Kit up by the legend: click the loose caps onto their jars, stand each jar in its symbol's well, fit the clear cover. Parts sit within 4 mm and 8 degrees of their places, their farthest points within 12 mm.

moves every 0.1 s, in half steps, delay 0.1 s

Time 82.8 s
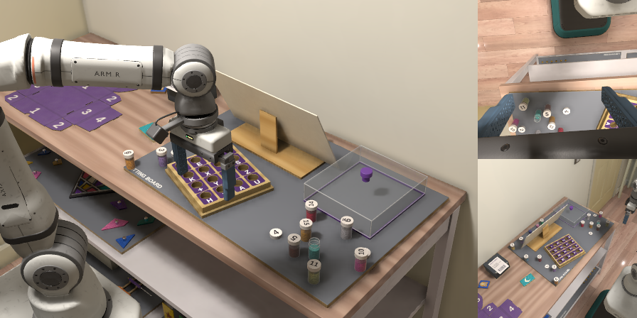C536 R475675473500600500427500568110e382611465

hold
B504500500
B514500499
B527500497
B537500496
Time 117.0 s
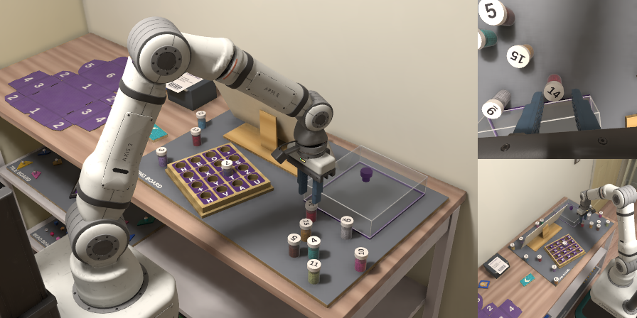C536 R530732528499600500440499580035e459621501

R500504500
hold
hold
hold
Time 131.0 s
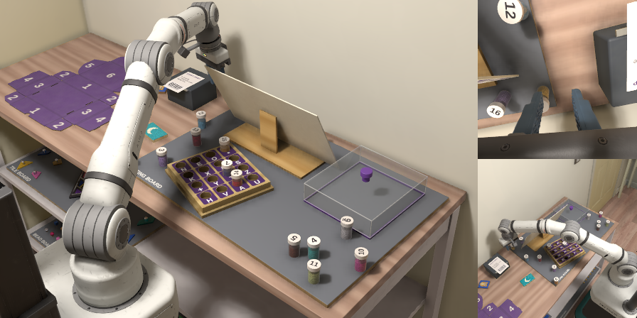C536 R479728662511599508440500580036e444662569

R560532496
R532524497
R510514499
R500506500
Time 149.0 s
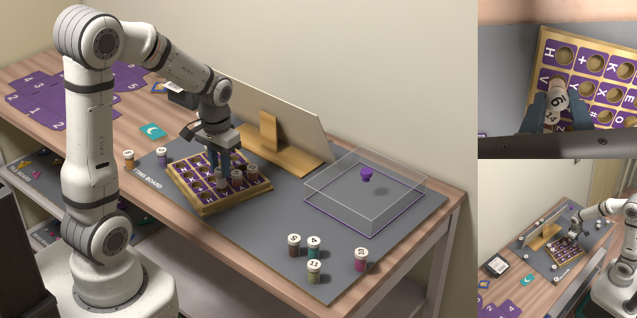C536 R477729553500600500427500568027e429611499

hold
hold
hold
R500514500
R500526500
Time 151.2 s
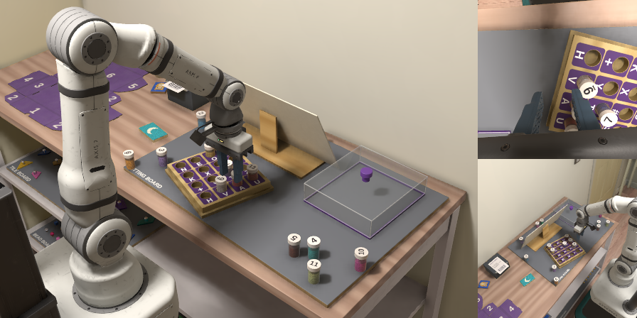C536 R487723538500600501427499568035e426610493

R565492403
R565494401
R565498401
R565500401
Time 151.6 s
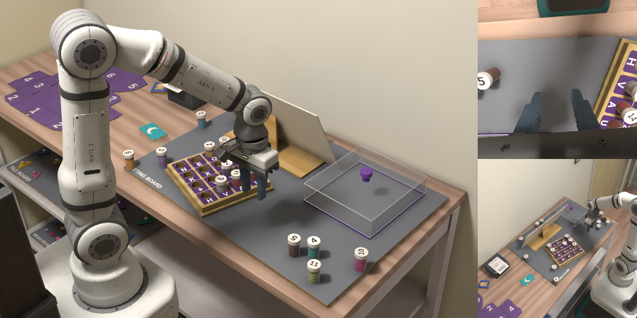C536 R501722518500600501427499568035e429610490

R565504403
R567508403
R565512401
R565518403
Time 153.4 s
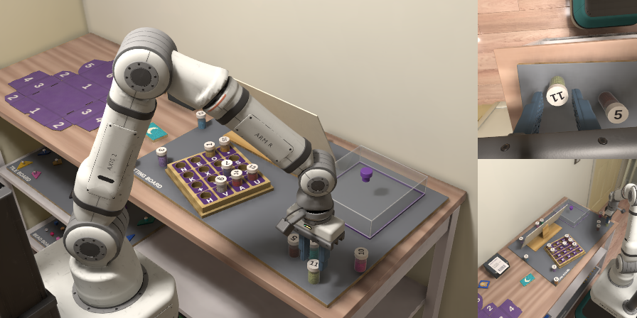C536 R527736479500600500427500568035e456618483

R500508500
hold
hold
hold
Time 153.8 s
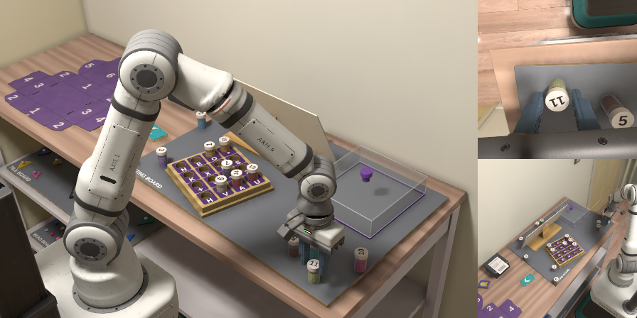C536 R527738479500600500427500568035e457618483

R500500500500500500488
hold
hold
hold
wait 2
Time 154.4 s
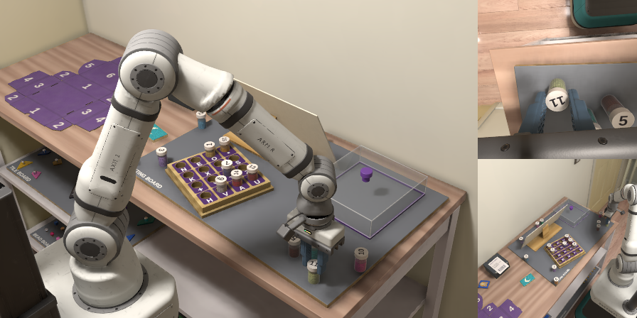C536 R527738479500600500427500568027e457618483

R498494500
R495470507
R487442515
R472428539
R454430563
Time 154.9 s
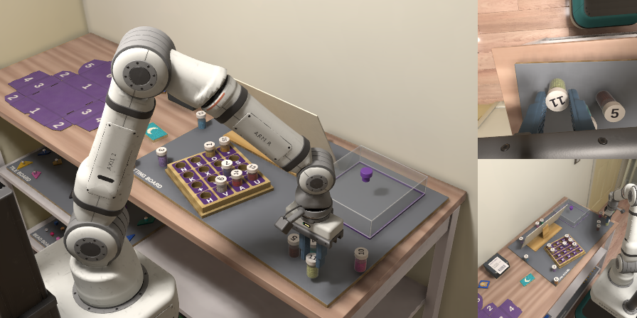C536 R524728483500600500427500568027e448615484

R439444580
R434458587
R430474591
R429484595
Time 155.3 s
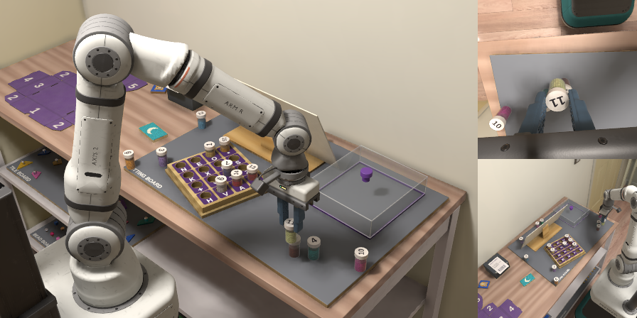C536 R513719498501600500427501568027e432611488

R427492595
R429498595
R429502595
R429504595
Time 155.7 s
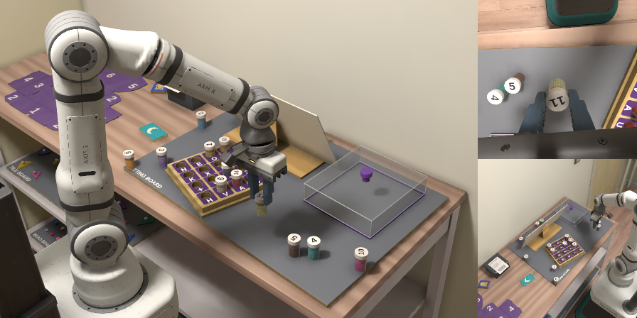C536 R498718518501600500427501568027e423610488

R427504595
R429504595
R429506597
R429508597
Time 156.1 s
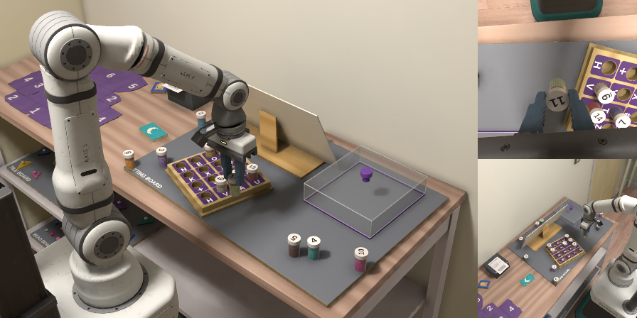C536 R481719540500600500427501568027e421610489

R429508597
R429510595
R429512595
R429514597
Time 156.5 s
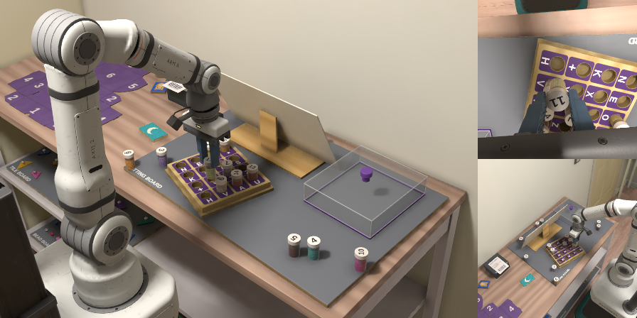C536 R466721559500600500427500568027e422610495

R429518597
R430522593
R443528576
R459532556
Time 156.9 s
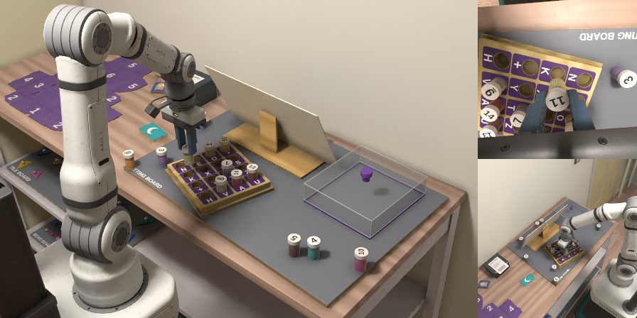C536 R453724576500600500427500568027e424612506

R479528532
R493518513
hold
R500502498
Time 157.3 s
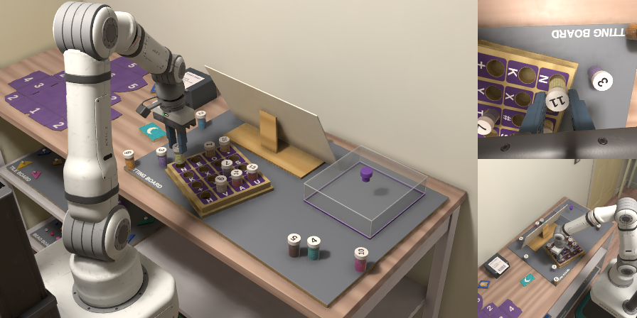C536 R449729581500600500427499568027e425613511

hold
hold
R500514500
R500526500
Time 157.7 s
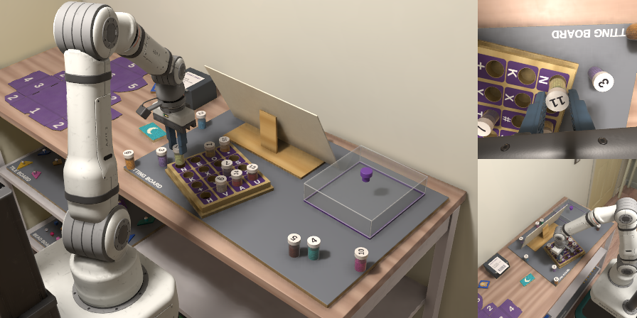C536 R449730581500600500427499568027e425613512

R500532500
R500528500
R500516500
hold
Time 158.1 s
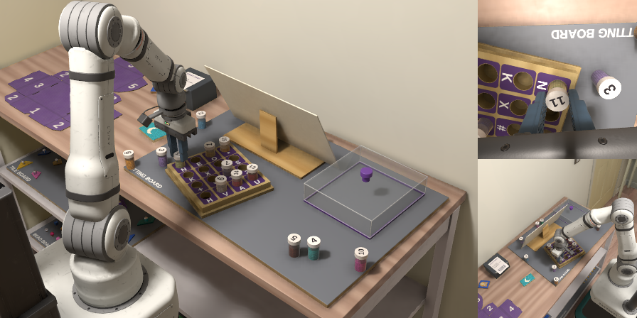C536 R449735581500600500427499568027e426615515

hold
R500500500500500500510
R500500500500500500508
hold
hold
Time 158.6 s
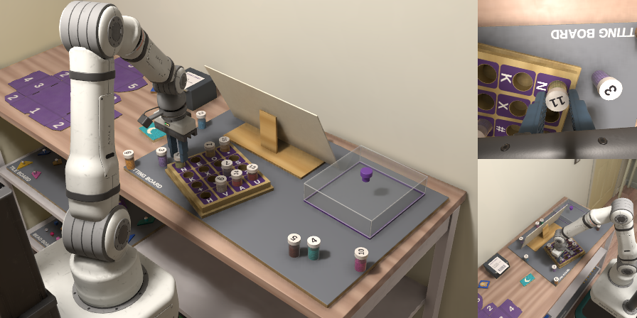C536 R449735581500600500427499568031e426615515

R500496500
R500478500
R496458502
R479450516
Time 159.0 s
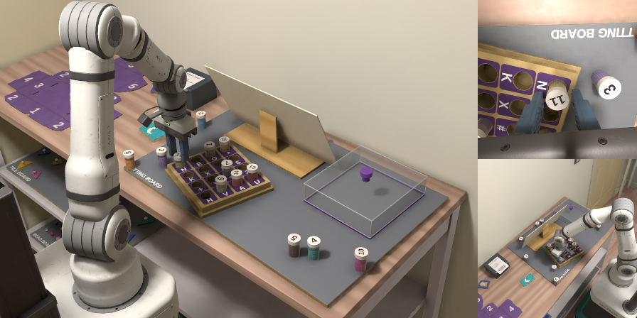C536 R449731581500600501427499568035e425614513

R461456532
R448482545
R446508545
R459532534
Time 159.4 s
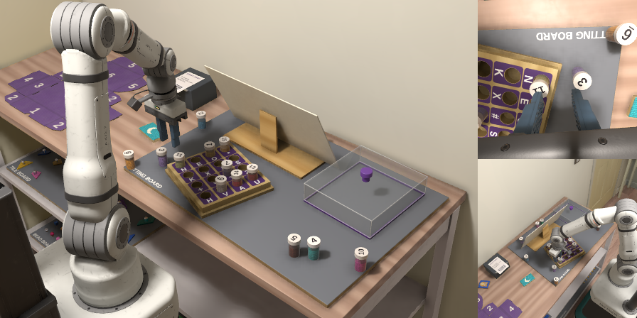C536 R441726588500600500427500568035e423614515

R476540520
R491530507
R496514502
R500504500
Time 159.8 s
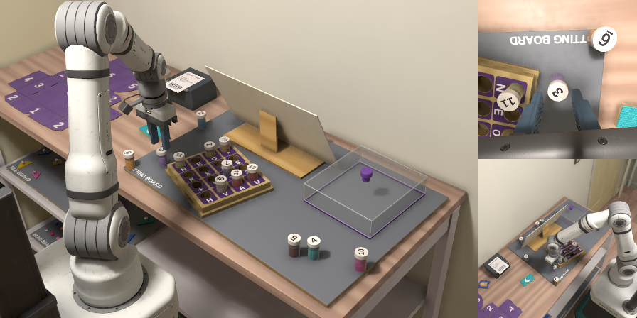C536 R436733592500600500427500568035e423616520

hold
hold
hold
R500514498
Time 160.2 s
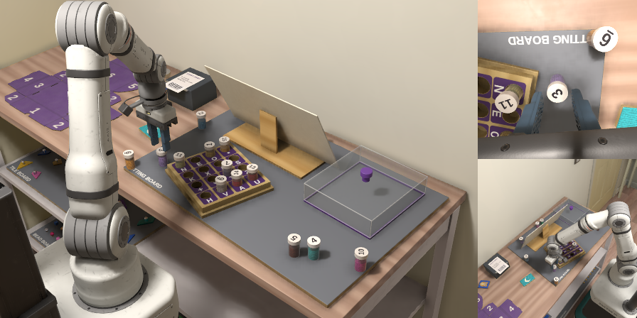C536 R436733592500600500427499568035e423616520

R500526500
R500526500
R500516500
R500508498
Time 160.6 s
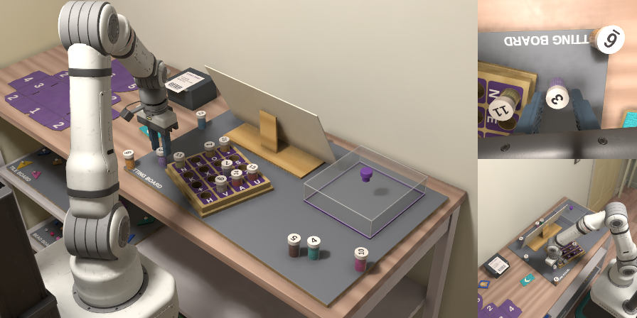C536 R436738592500600500427499568035e423617523

hold
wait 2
R500500500500500500488
hold
hold
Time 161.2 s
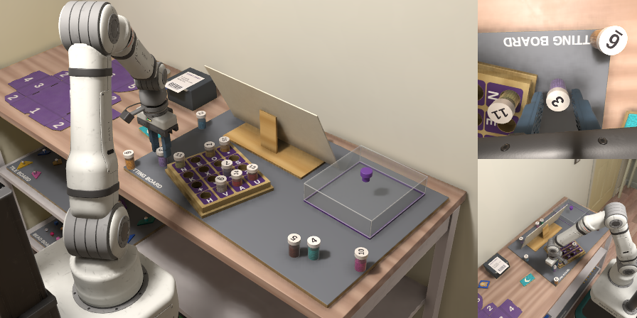C536 R436738592500600500427499568028e423617523

hold
hold
hold
R500484500
R500458500
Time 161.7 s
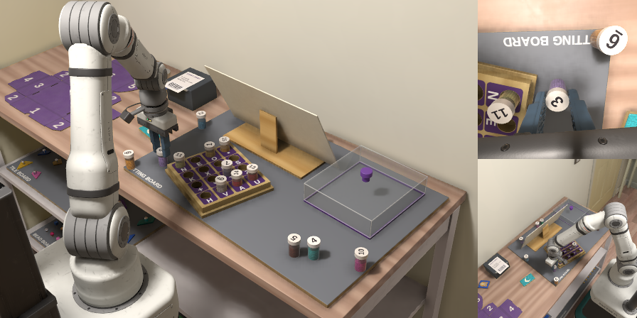C536 R436738592500600500427499568028e423617523

R505432489
R517416472
R533422451
R548444431
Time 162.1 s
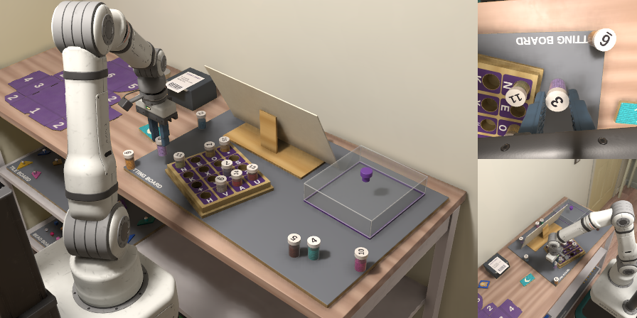C536 R438724588500600501427499568028e422613510

R557472420
R560490414
R562502412498500498500
R562510410
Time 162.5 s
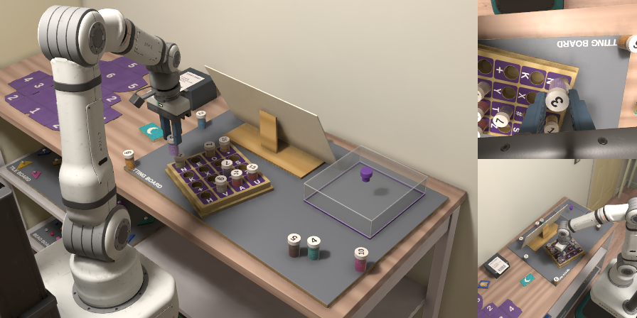C536 R450718572499600501427499568028e421610496

R562518412
R560526414
R551534427
R539540444
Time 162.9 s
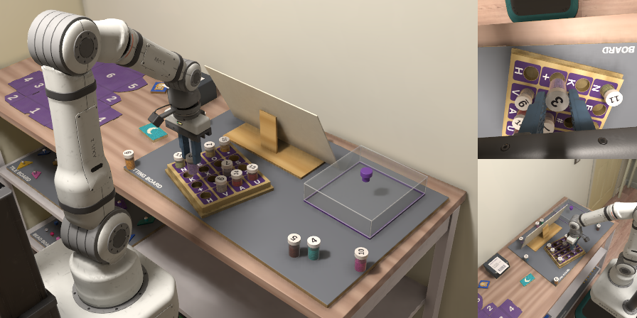C536 R463722554500600500427499568028e420610491

R523538468
R511526487
R502512498
hold
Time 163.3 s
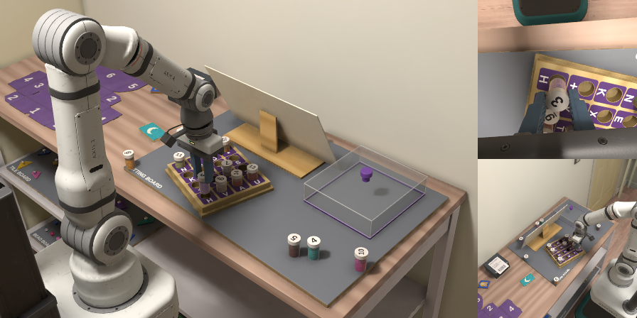C536 R467729548500600500427500568028e422610493

R500500500
hold
R500500500
R500508500
R500520500
R500530500
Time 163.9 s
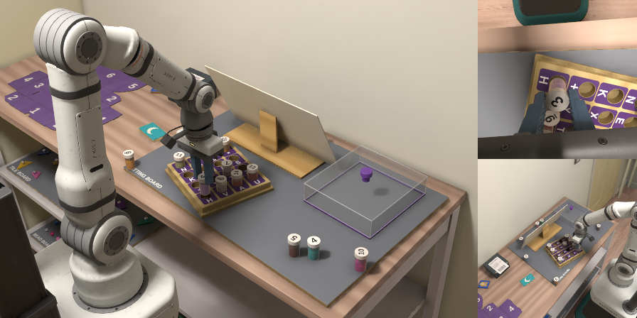C536 R467730548500600500427500568028e423610494

R500532500
R500522500
R500510500
hold
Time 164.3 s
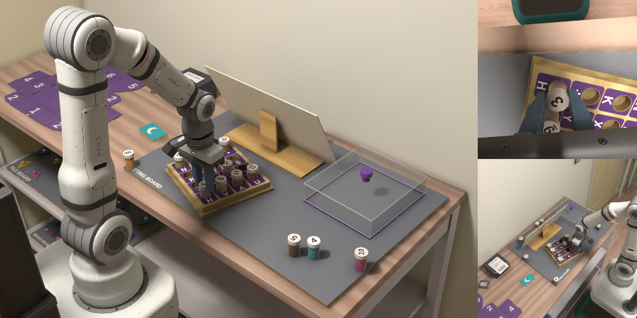C536 R467735548500600500427500568028e426611497

hold
R500500500500500500510
R500500500500500500508
hold
hold
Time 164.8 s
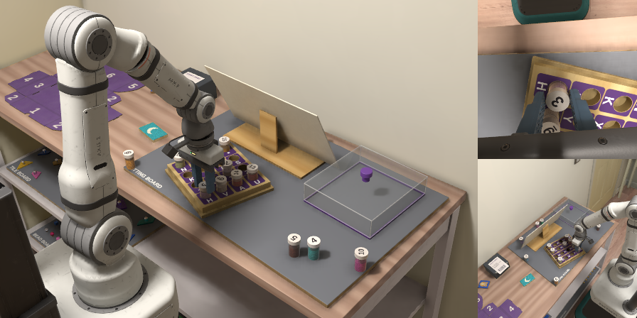C536 R467736548500600500427500568037e426611497

R500486500
R502458498500502500500
R517442484500504500500
R543444464500506500500
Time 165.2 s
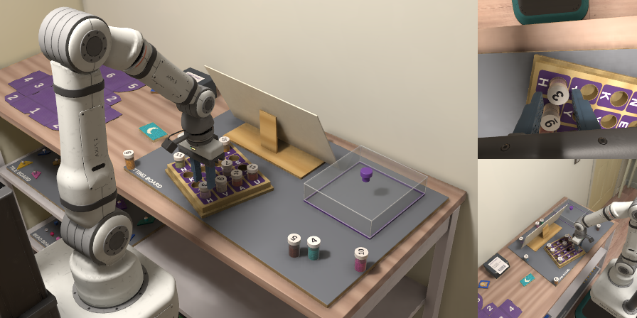C536 R469727546500600500428500569036e422610492

R567458447500506500500
R576474437500506500500
R580486432500506500500
R582496432500506500500
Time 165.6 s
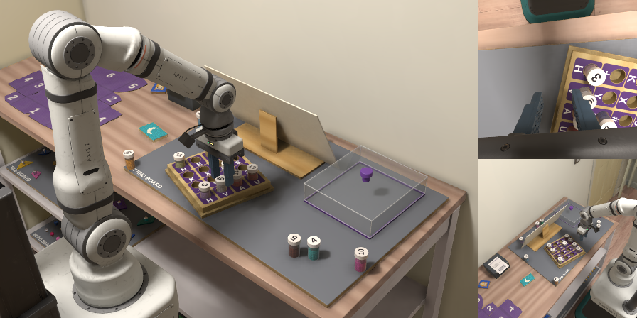C536 R483722535500600501431499572036e422610489

R584500432498506500500
R584504432498506500500
R584506432498506498500
R582508432500506498500
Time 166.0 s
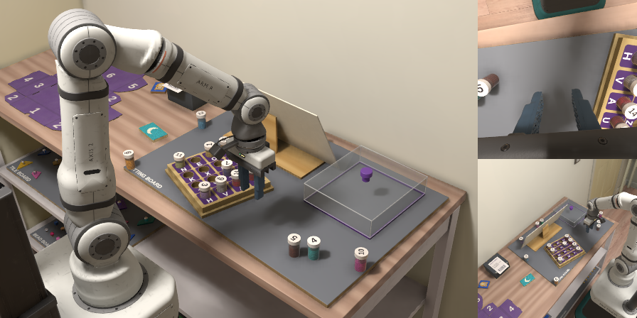C536 R501722521500600501434499575036e430611491

R582512432500506498500
R582514432498506500500
R582518432498506500500
R582524432498506498500
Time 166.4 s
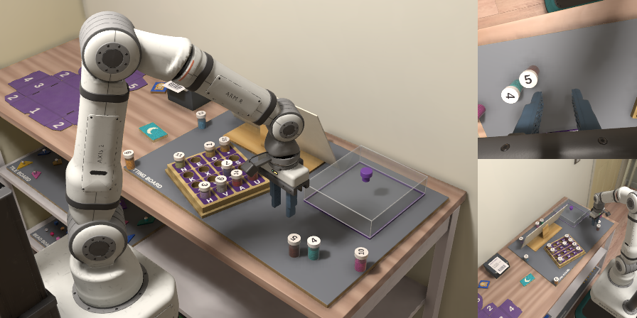C536 R519725505499600501438499578036e443613491

R571530441500506498500
R554536457
R532534475
R513524489
